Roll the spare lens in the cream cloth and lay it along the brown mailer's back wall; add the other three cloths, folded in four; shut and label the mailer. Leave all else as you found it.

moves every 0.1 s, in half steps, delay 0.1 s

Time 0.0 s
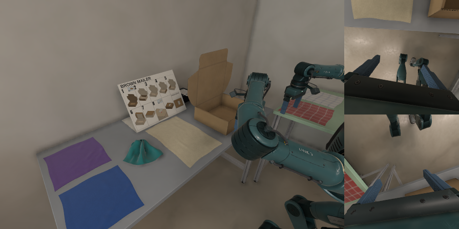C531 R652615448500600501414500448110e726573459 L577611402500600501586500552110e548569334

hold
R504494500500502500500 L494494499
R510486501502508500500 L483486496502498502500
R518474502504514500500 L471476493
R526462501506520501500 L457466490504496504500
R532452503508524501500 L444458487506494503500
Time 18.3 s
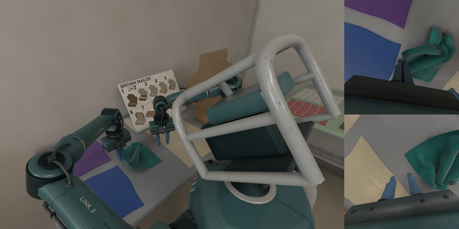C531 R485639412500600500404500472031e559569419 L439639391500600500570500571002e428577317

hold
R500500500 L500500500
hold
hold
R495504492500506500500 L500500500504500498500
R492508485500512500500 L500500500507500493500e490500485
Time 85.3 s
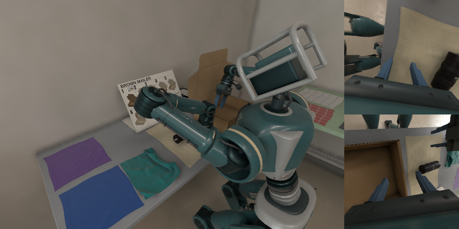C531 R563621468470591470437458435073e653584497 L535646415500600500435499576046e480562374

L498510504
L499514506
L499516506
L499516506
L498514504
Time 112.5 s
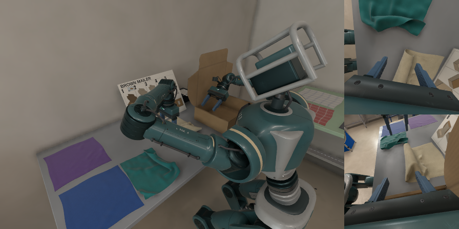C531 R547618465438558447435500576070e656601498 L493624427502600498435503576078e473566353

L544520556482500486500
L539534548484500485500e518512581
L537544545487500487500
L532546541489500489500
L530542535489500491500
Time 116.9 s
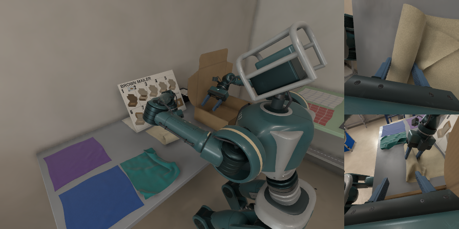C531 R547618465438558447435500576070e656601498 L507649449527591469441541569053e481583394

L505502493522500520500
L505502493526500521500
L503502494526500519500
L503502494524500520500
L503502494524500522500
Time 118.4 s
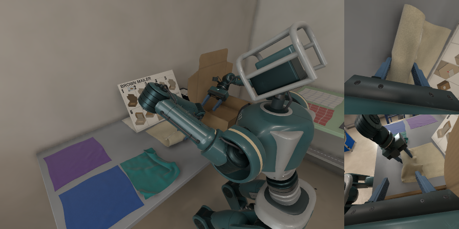C531 R547618465438558447435500576070e656601498 L510649445468587537443451566053e483560380

L502500498507500505500
hold
L500502500500500502500
hold
hold
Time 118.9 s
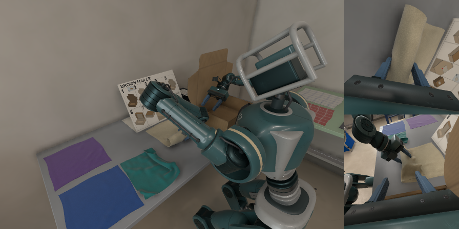C531 R547618465438558447435500576070e656601498 L511649445463583542446444563053e484560382

L498502500493500495500
L498502502487500489500e499494490
L498500502480500484500
L498500502476500480500
L498500502476500478500
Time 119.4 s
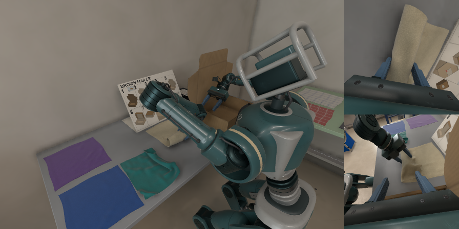C531 R548618465438558447435500576070e656602498 L511649445469589535442454567053e484560380

L500498502476500478500
L500498502474500479500
L498498504474500479500
L498498504476500478500
L498498502476500478500
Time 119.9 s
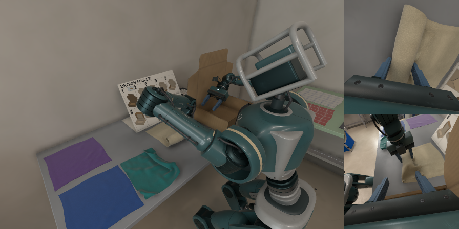C531 R547618465438558447435500576070e656602498 L510649445490599511435485575053e481565380

L498498502476500478500e498520518
L498498502476500478500
L498496502474500481500
L498496502474500479500
L500496504476500478500
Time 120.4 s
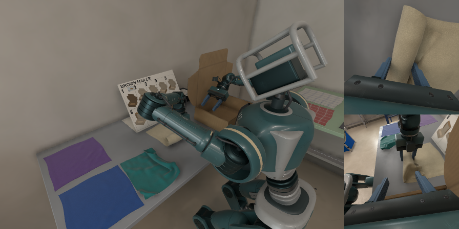C531 R547618465438558447435500576070e656601498 L510649446511598486436518575053e480572386

L500498502476500478500
L498498502474500479500
L498500502476500480500
L500500502480500484500
L500500502485500489500
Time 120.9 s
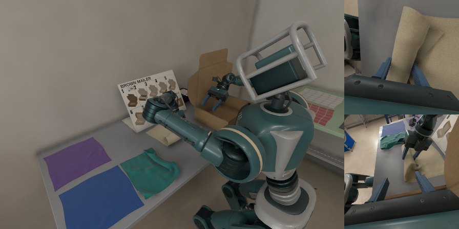C531 R547618465438558447435500576070e656601498 L509649446532588464443548566053e482582394

L498498500493500495500
hold
hold
hold
L500500500500500500511
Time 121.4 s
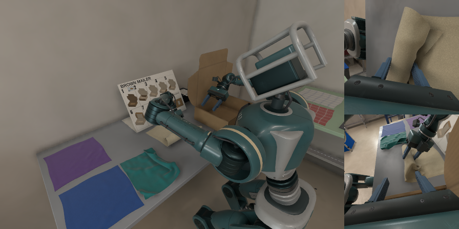C531 R547618465438558447435500576070e656601498 L509649446536583458446555563053e483585397

L500500500500500502515
L500498500504500504500
L498498502509500507510
L494492505515500513500
L493486507520500518505
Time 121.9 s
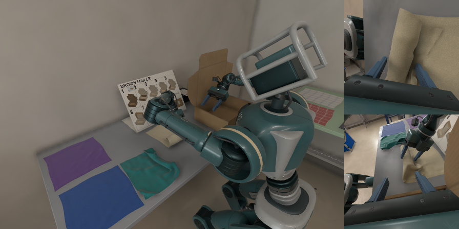C531 R547618465438558447435500576070e656601498 L509648447533587462444550566075e482583396

L496484504524500520500e495456472
L498486502524500520503
L500486500524500520500
L500488500524500520500
L502492498524500522500
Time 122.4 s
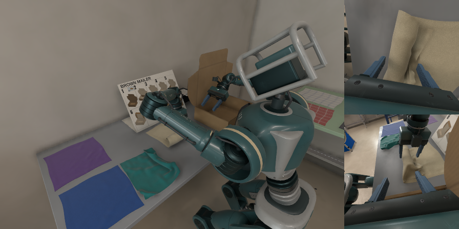C531 R547618465438558447435500576070e656601498 L508644448515597483437522574083e481573388

L502496496524500522500
L502498496524500520500
L502500496524498520500
L504504496524500520500
L504506498524500520497e511472487
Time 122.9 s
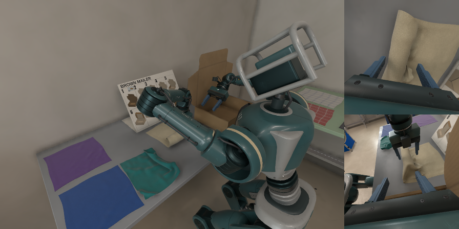C531 R547618465438558447435500576070e656601498 L509643447494600507435491575083e481564380

L502510498524500520500
L500512498522500520496
L498514500522500520500
L498514502524500520500
L494518505524500520496
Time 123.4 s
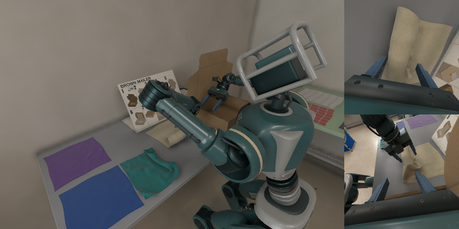C531 R547618465438558447435500576070e656601498 L509646447475593528440462570079e484558378

L493518507522500520500e514496523
L497512506513500513495e510498517
Le505500506
hold
hold
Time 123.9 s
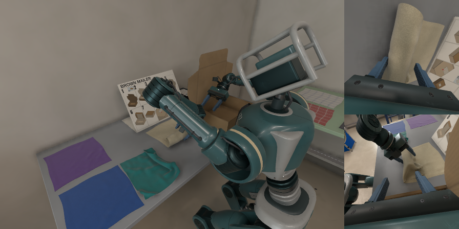C531 R548618465438558447435500576070e656602498 L509649447465585540445447565070e486557382

L498502502502500500496
hold
L498500500500498500496
hold
L500500502500500502496
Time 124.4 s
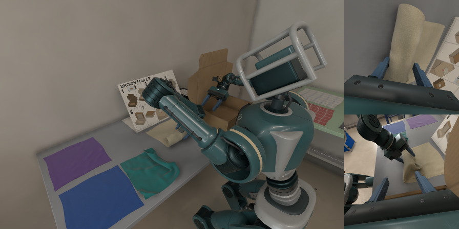C531 R547618465438558447435500576070e656602498 L508649447465585540444447564062e486557382

hold
L500498500500500500496
hold
L500500500500500500496
hold
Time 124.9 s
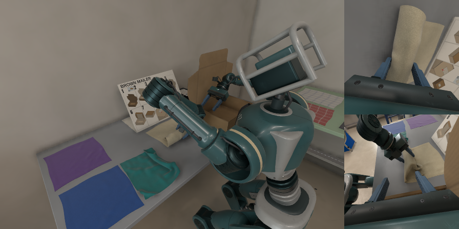C531 R547618465438558447435500576070e656602498 L508649448465585540445447564053e486557382

L500500500500500498496
L500500500493500495500
L500500500487500489500
L500500500480500484500
L500500500476500480500
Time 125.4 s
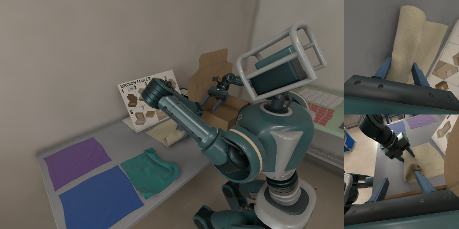C531 R547618465438558447435500576070e656602498 L508649448470589534442455568053e486557381

L500500500474500479500
L500498500474500477500e488516503
L500498500474500477500
L502498502474500477500
L502498502474500479500
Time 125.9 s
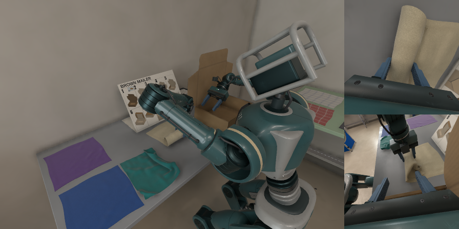C531 R547618465438558447435500576070e656601498 L508649448492599509435488575053e482562381

L500498500474500479500
L500498500474500479500
L500496500474500477500
L500496500474500477500
L500496500474500477500
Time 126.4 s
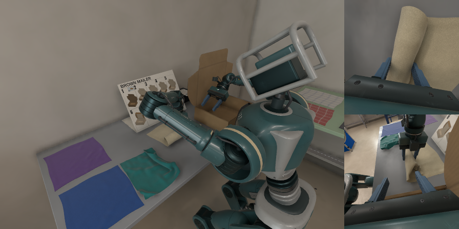C531 R547618465438558447435500576070e656601498 L508649447515597483436522574053e481571387

L500498502474500479500
L500498502474500479500
L500498500472500477500
L500498500474500479500
L500498500480500484500
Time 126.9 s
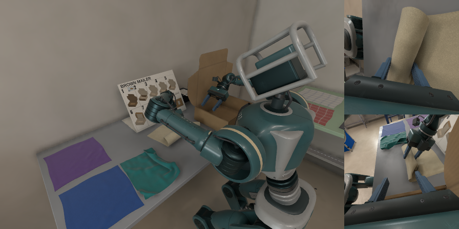C531 R547618465438558447435500576070e656601498 L508648448536584459445555563053e483582397

L500498500485500487500
hold
hold
hold
hold
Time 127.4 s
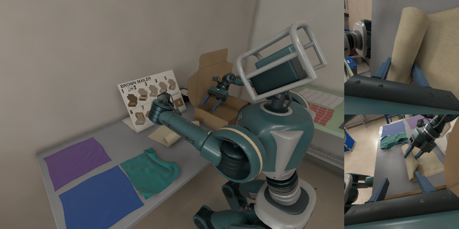C531 R547618465438558447435500576070e656601498 L508648448542577452450564558053e486588401

L500500500500500500510
L500498500500500502515
L498496502505500506500e502482496
L496496502511500509512
L496494504518500514500
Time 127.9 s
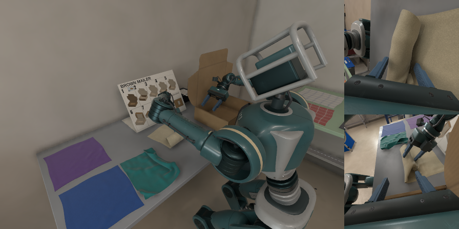C531 R548618465438558447435500576070e656601498 L508647448540579454448561560072e486586401

L495488507524500520506
L496484504526500521500
L498484502526500521503
L500488500526500521500
L500490498524500522500
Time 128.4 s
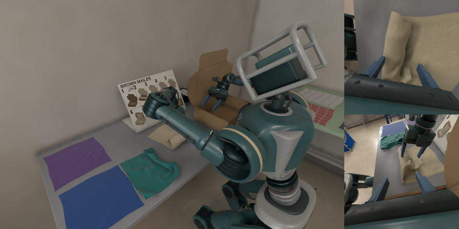C531 R547618465438558447435500576070e656601498 L507644449523594474439534571084e483575392

L502492496524500522500
L504494496526500519500
L504498496526500521500e503462470
L502500496524500522500
L504504496524500522500
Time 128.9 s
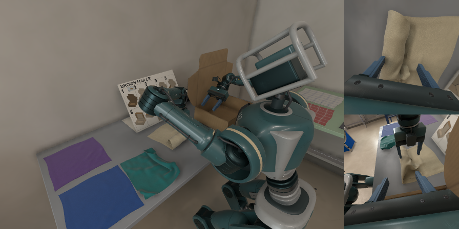C531 R547618465438558447435500576070e656601498 L508642448501600498435502576084e482565383

L503508494524500522497
L502512496526500521500
L500512498526500521496
L498514500526500521500
L498516502526500521496
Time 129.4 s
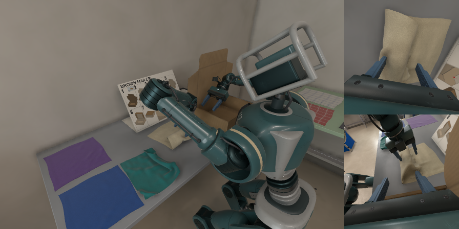C531 R547618465438558447435500576070e656601498 L509645447481596522438471573078e485557378

L496518502524500522500e503504512
L494518505524500520497e491524515
L497512506515500513500e491520511
Le499506506
hold
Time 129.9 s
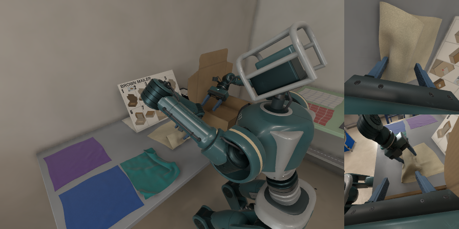C531 R547618465438558447435500576070e656601498 L508648448466586539444448565070e485558381

hold
L502498498500500498503
L504492496500500498508
L507484491
L509476487498500498505
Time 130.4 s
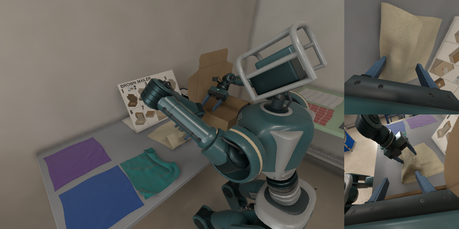C531 R547618465438558447435500576070e656601498 L509647447467586539444449565078e485558380

L511474487496500496500
L513476487494500497504
L513478485491500495500
L513478485491500493500
L509482489
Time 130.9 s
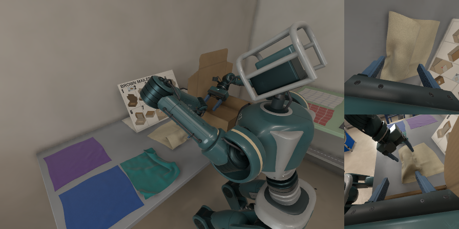C531 R548618465438558447435500576070e656601498 L512640443470589534442455568087e486554376

L507488493496500496500
hold
L500498500500500500503
hold
hold
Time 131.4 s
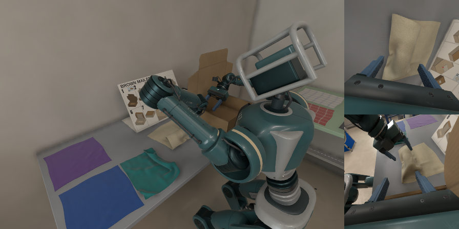C531 R547618465438558447435500576070e656601498 L513638442472591532441457569090e486553374

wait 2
L498504502500500502497
L496508504502500502500
L493512507506500503496
L493514507507498505500
L493516509507500507496
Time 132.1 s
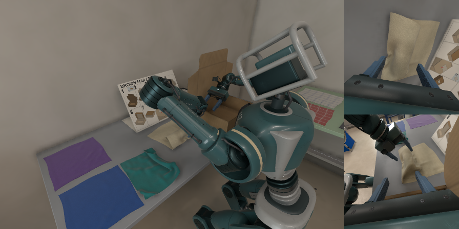C531 R547618465438558447435500576070e656601498 L512640443470589535442454567083e485554375

L493516509509500507500e507500513
L493516509509500505496
L493516511507500505500
L491520511505500506496
L489522511504500504500
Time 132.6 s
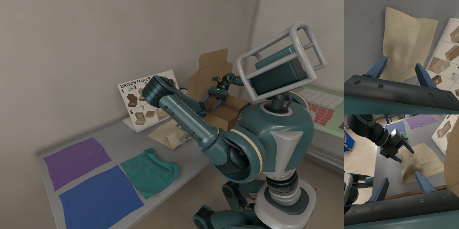C531 R547618465438558447435500576070e656602498 L510645446465584541445446564072e487555379

L493518509504500502496
L494514505502500502500
hold
hold
L498504500500500500496
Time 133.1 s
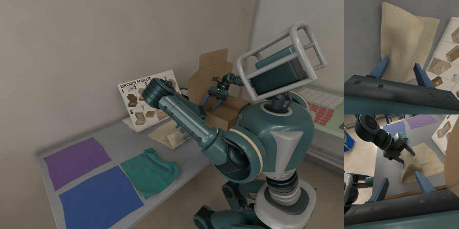C531 R548618465438558447435500576070e656602498 L509648447463583542446444563067e486558382

hold
L500500500500500500496
hold
L500500502500500500496
hold
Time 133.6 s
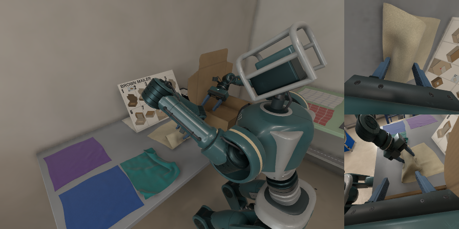C531 R547618465438558447435500576070e656602498 L508648447463583542446444563055e486558382

L500500500500500500496
hold
L500500500500500500496
hold
L500500500500500500496
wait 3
L500500498494500497500
L502498498487500491500
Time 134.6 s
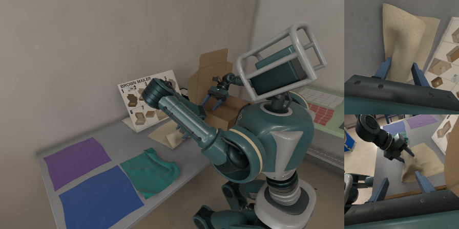C531 R547618465438558447435500576070e656602498 L508648447464583542445445563053e486558382

L502496498482500484500
L502492498478500480500e495496486
L502490498476500480500
L504490500478500480500
L504492498476500478500
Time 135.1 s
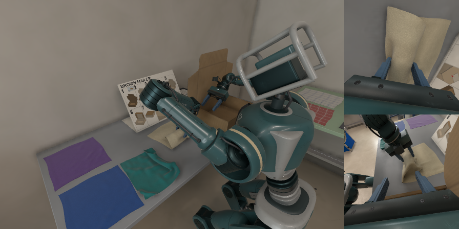C531 R547618465438558447435500576070e656601498 L509647447479595523438469572053e484558379

L504492498476500478500
L504494498476500480500
L504496498476500480500
L502496498476500478500
L502498498476500478500
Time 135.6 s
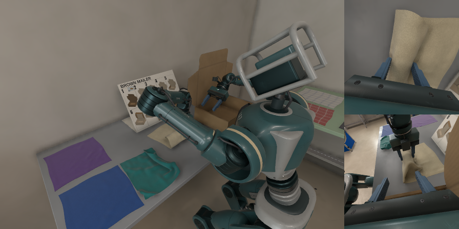C531 R547618465438558447435500576070e656601498 L510646446500600500435500576053e481564381

L504500498476500480500
L504500498476500480500
L504500498476500478500
L504502496474500479500e507526529
L502504496474500481500
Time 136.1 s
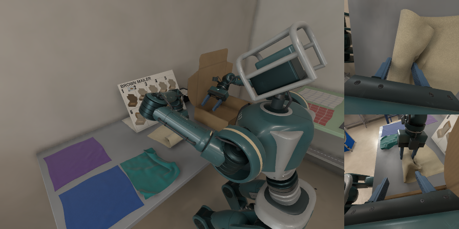C531 R547618465438558447435500576070e656601498 L511646445521595476438532572053e480573387

L502504498476500480500
L502504498476500478500
L502504498476500480500
L502504498480500484500
L502502498487500487500
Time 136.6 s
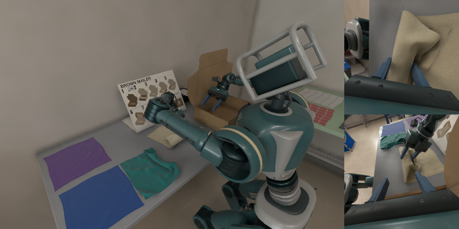C531 R547618465438558447435500576070e656601498 L511648444539581455447559561053e483583396

L502500500493500495500
L500500500
L500500500498500500500
hold
hold
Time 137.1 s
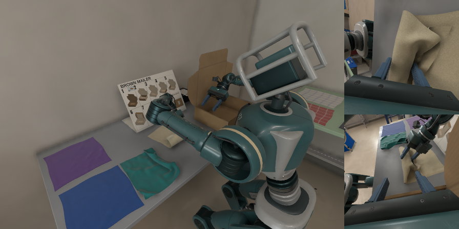C531 R547618465438558447435500576070e656601498 L511648444542577451450564558053e484586398

L500502500500500500510
L500502500500500500508
hold
hold
hold
hold
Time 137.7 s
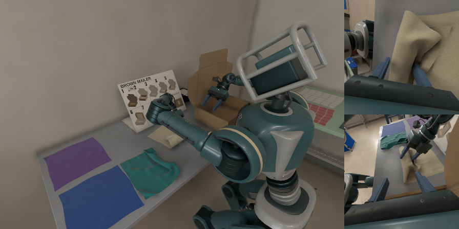C531 R548618465438558447435500576070e656601498 L512648444542577451450564558060e484586399

hold
L498504500507500505500
L496504502513500511500
L496504502520500516500
L498502502524500520500
L498498500526500521500e491456469
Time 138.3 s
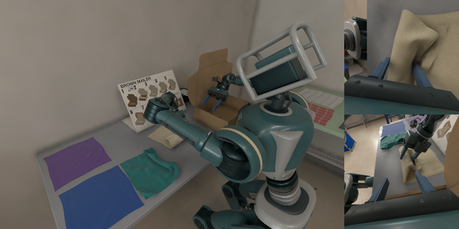C531 R547618465438558447435500576070e656601498 L511649444534585460444552565061e482582396

L498498500526500521500
L498498502526500521500
L500500502526500521500
L500500500526500521500
L498500500526498521500
